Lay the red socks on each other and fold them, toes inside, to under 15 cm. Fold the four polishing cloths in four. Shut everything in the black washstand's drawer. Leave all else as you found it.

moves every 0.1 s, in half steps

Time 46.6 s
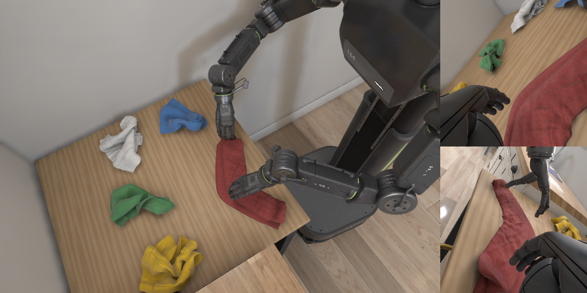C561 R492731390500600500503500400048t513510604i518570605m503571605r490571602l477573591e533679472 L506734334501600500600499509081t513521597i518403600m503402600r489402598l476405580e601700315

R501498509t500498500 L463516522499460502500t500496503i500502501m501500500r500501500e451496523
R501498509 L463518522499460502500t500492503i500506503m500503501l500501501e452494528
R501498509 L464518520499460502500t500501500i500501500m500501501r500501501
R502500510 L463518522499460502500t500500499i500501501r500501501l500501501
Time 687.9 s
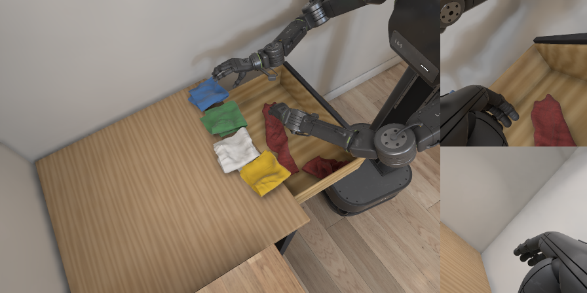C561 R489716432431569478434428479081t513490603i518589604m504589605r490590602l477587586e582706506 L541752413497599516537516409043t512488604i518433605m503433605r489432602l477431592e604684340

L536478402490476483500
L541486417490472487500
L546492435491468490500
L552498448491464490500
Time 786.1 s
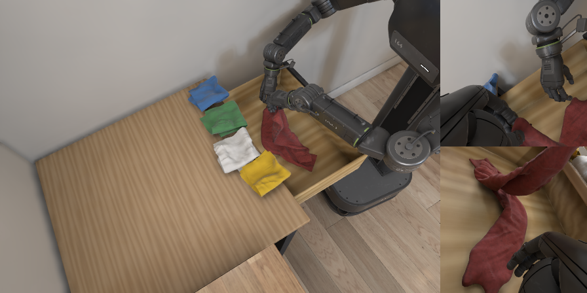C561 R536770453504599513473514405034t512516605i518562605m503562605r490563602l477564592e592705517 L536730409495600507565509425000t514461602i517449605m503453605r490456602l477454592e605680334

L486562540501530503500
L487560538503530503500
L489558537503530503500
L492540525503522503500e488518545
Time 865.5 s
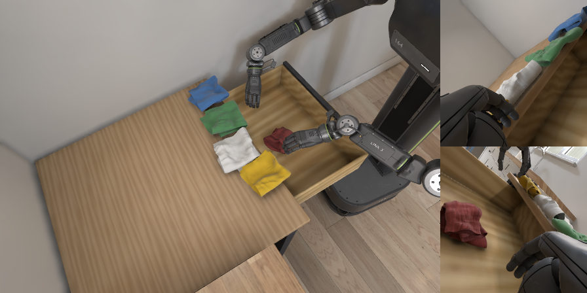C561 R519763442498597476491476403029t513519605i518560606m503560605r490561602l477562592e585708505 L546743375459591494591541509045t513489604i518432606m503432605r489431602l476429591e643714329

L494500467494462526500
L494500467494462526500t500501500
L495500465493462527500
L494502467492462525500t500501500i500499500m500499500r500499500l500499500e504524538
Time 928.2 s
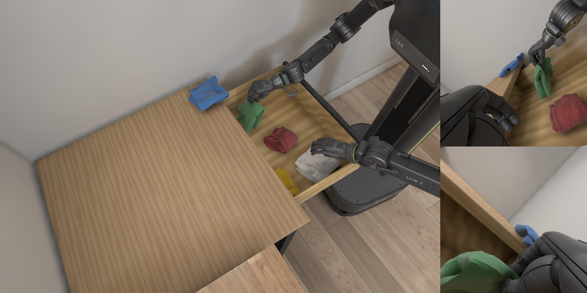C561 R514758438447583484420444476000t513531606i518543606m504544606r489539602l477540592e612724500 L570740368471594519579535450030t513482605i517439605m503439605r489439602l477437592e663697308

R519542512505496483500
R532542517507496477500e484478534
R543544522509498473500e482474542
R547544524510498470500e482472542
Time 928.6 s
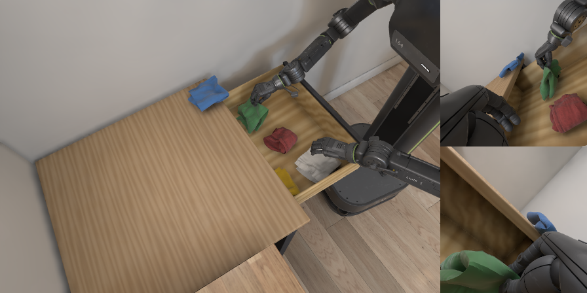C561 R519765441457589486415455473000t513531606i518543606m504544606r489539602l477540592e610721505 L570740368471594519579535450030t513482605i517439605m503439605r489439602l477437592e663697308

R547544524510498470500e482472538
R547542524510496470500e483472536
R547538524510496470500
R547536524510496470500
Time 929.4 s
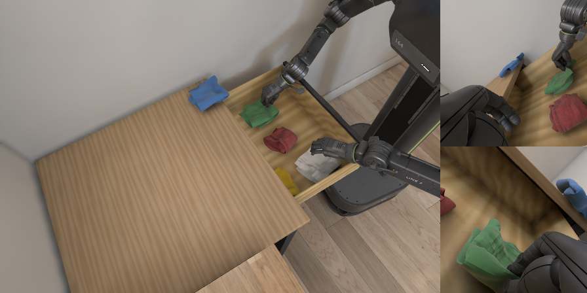C561 R533777448486599495407485468000t513531606i518543606m504544606r489539602l477540592e606714514 L570740368471594519579535450030t513482605i517439605m503439605r489439602l477437592e663697308

R521514511505500487500
R512508507
R506502502
hold
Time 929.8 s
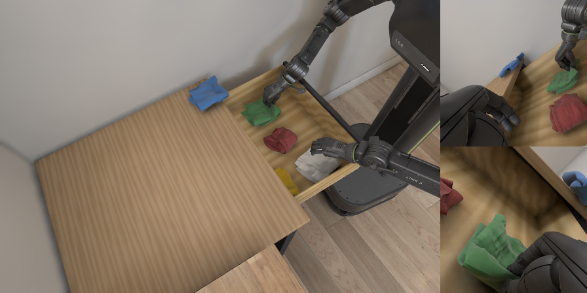C561 R535778449490599497406490467000t513531606i518543606m504544606r489539602l477540592e606713515 L570740368471594519579535450030t513482605i517439605m503439605r489439602l477437592e663697308

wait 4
R503500499
hold
hold
hold
R485498489498500504500
R469498481496498509500
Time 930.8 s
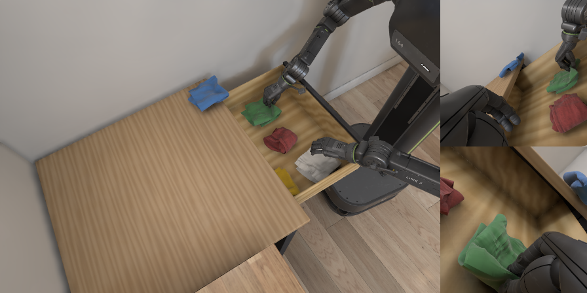C561 R535778448490599497406489467000t513531606i518543606m504544606r489539602l477540592e605714514 L570740368471594519579535450030t513482605i517439605m503439605r489439602l477437592e663697308

R457498473495498513500
R452500469494498515500
R450500469494498515500
R450500469494498515500
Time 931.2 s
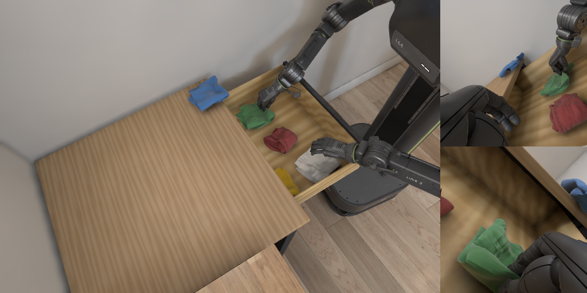C561 R527778444483598494407482467000t513531606i518543606m504544606r489539602l477540592e603717509 L570740368471594519579535450030t513482605i517439605m503439605r489439602l477437592e663697308

R450500469496498516500
R449498466496498516500
R448498468495500517500
R451500467493500517500
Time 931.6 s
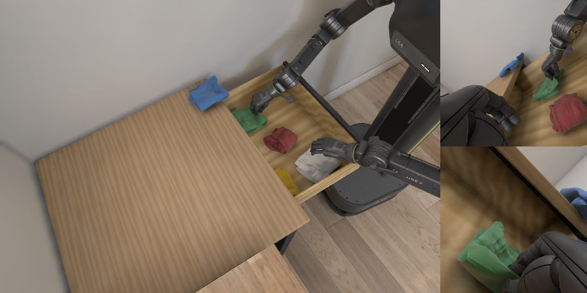C561 R520779439476597491409475466000t513531606i518543606m504544606r489539602l477540592e601720502 L570740368471594519579535450030t513482605i517439605m503439605r489439602l477437592e663697308

R451500467493500517500
R450500469493500517500
R450500469493500517500
R450502469493500517500
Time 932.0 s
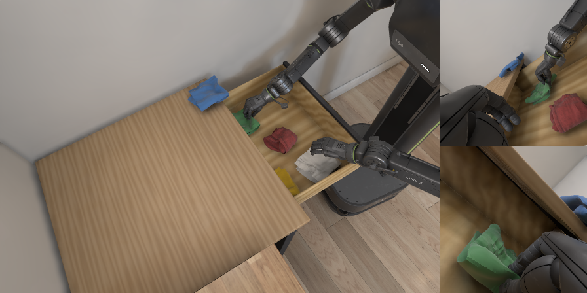C561 R510779433467593487412464468000t513531606i518543606m504544606r489539602l477540592e599722493 L570740368471594519579535450030t513482605i517439605m503439605r489439602l477437592e663697308

R450500469495500517500
R455500468495500517500
R468500478
R484500487
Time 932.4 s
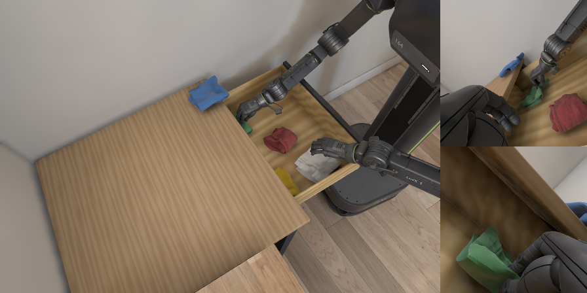C561 R502779428459590485416456469000t513531606i518543606m504544606r489539602l477540592e597724483 L570740368471594519579535450030t513482605i517439605m503439605r489439602l477437592e663697308

hold
hold
hold
hold
R502496501t504538479i497480490m500490494r500502500l499502500
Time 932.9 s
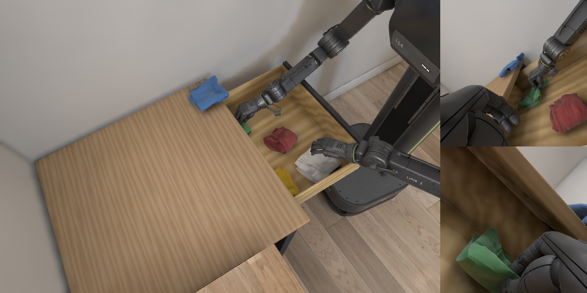C561 R501779427458589485416455469000t513531606i518543606m504544606r489539602l477540592e597725481 L570740368471594519579535450030t513482605i517439605m503439605r489439602l477437592e663697308

R502494501t501516492i499499499m499504498r499509501l497511502
R501494503t500490499i500517500m500516500r499522501l498525501
R503494503t500477499i500523499m501520500r499529501l500524500
R513490505t500472499i499523498m502517499r500521499l502517499e503498519
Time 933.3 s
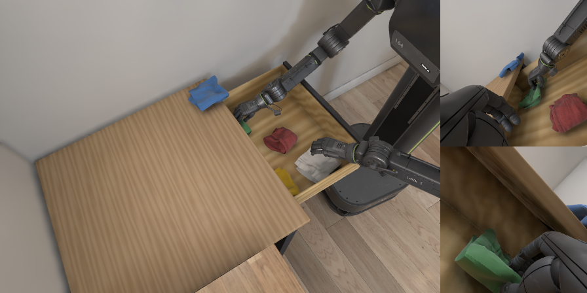C561 R501778428458589485416455469017t513526605i518556606m503556606r488557604l474560594e597725482 L570740368471594519579535450030t513482605i517439605m503439605r489439602l477437592e663697308

R527484509t500483500i499514499m501513500r501510498l501509499
R536478513i500505500r501504499l502506499
R539472516m500504500
R534462518500502500500
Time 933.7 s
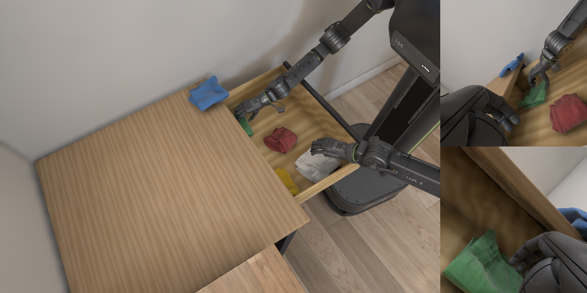C561 R505776429457589485416455469048t513509605i518569605m504569606r489568602l476569592e600725488 L570740368471594519579535450030t513482605i517439605m503439605r489439602l477437592e663697308

R527450520500504500500r500501500l500502500
R519440521500506500500
R518438520
R514452514500504500500
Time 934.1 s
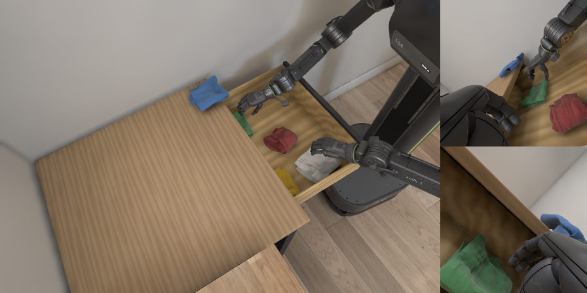C561 R509767432457589486416455471048t513509605i518569606m504569605r489570603l477572592e603723495 L570740368471594519579535450030t513482605i517439605m503439605r489439602l477437592e663697308

hold
hold
hold
hold
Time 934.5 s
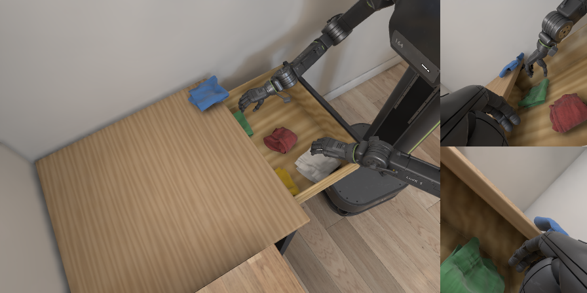C561 R510764433457589486415455472048t513509605i518569606m504569605r489570603l477572592e603723497 L570740368471594519579535450030t513482605i517439605m503439605r489439602l477437592e663697308

hold
R496480509499502502500t500499500i500501500m500501500r500501500
R490460518499506502500i500502500m500502500r500502500l500501500
R487444525499510502500e486486522
R487438527499510502500t500499500m500502500l500501500e486484524
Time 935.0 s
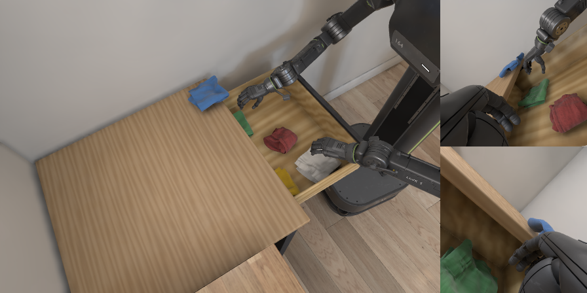C561 R509759435456589487415454474050t513508605i518571606m504571605r489571603l477573592e602722499 L570740368471594519579535450030t513482605i517439605m503439605r489439602l477437592e663697308

R487436527499510502500e486484524
R486438529498510504500t500498500i500501500r500501500l500501500e486484522
R481444535497508507500
R473454543497506512500i500502500m500501500r500502500l500501500
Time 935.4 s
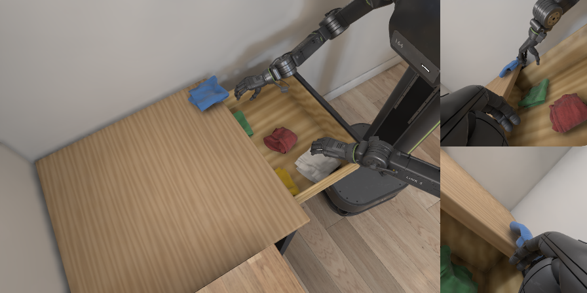C561 R506750440454588489414453479052t513507605i518571606m504572605r489572603l476574592e600719503 L570740368471594519579535450030t513482605i517439605m503439605r489439602l477437592e663697308

R469460548496504514500
R468464552498502516500t500498500m500502501l501501500
R468464552496502516500
R469468550496502516500t500499500m500501500
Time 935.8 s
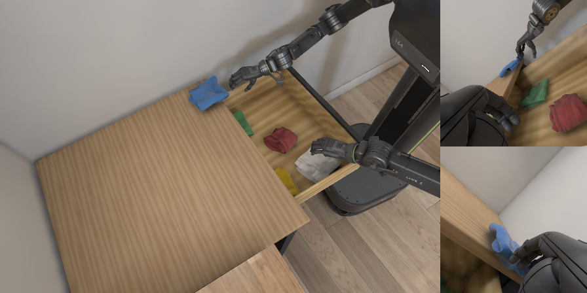C561 R501744448447584488418446481055t513505605i518573606m504574606r489573602l477574592e600717507 L570740368471594519579535450030t513482605i517439605m503439605r489439602l477437592e663697308

R477476536497502512500
hold
hold
R500496504
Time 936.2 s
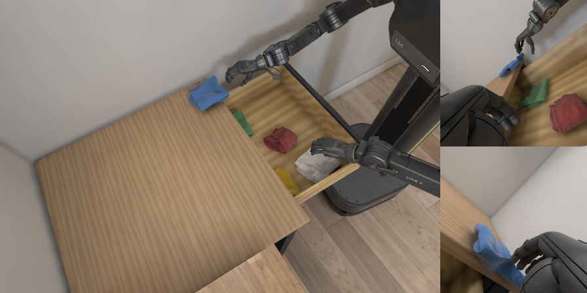C561 R498741452443581488421442483055t513505605i518573606m504574605r489573602l477574592e601716508 L570740368471594519579535450030t513482605i517439605m503439605r489439602l477437592e663697308

hold
R502498501
R500498500499500502500t500499500i499501500r500501500l499502499
R490498498498500510500
R479496498497498518500i500502500m500501500
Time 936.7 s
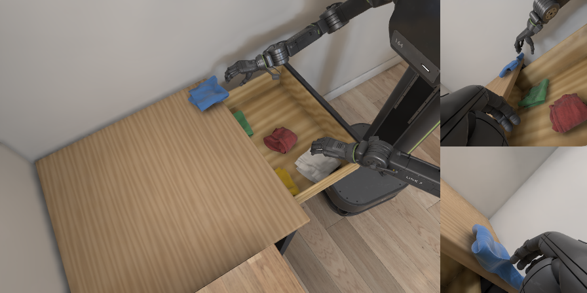C561 R497740452441579487422439483056t513505605i517574606m504574605r489574603l477574592e601717507 L570740368471594519579535450030t513482605i517439605m503439605r489439602l477437592e663697308

R470496499495498524500i500501500r500501500
R467496497494496526500
R461500495496496520500
R456502491i500501500
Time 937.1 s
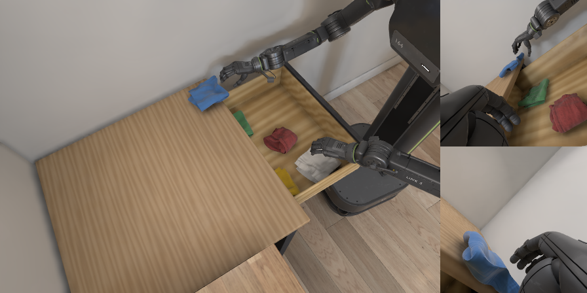C561 R491740452432572484430431483057t513504605i518574606m504574605r489575603l477573592e602721500 L570740368471594519579535450030t513482605i517439605m503439605r489439602l477437592e663697308

R451504488499498508500t500504500i500498500m500498500
R447506487t500501500i500499500m500499500r500499500l500502499
R447506487498498506500t500504500i500498500m500499500
R449506487t500499500i500500499
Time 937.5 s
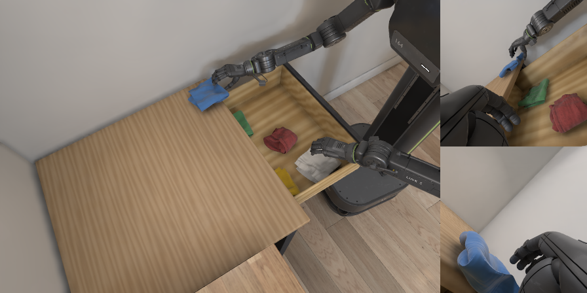C561 R482741449430569482433428483054t513507605i517573606m504573605r489574603l478573592e596722493 L570740368471594519579535450030t513482605i517439605m503439605r489439602l477437592e663697308

R464504492i500501500
R480500496i500501500
hold
hold
